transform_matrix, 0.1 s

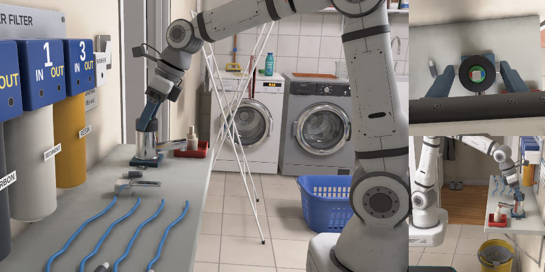R 568 -180 104, 42 -2 -91, -6 -100 0, 71. Camera 424 739 311, 0 -97 -25, -100 -1 3
matrix: 0.906 -0.063 0.418 0.568 -0.059 -0.998 -0.022 -0.180 0.419 -0.004 -0.908 0.104; gripper: 0.071

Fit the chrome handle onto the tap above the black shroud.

matrix: 0.907 -0.063 0.416 0.566 -0.060 -0.998 -0.021 -0.179 0.417 -0.005 -0.909 0.107
